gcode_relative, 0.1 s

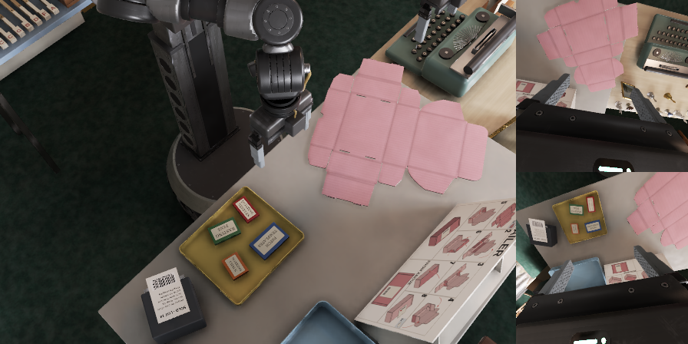R 602 -266 421, 0 0 -100, 0 100 0, 110. L 610 222 385, 0 0 -100, 0 100 0, 110. Camera 998 -646 1270, -39 31 -87, 69 72 -6

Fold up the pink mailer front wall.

T1 G91 G1 X-6.0 Y-14.9 Z-0.2 A0.0 B0.0 C-1.3 S110.0
T2 G91 G1 X6.5 Y-14.6 Z0.0 A0.0 B0.0 C-1.3 S110.0
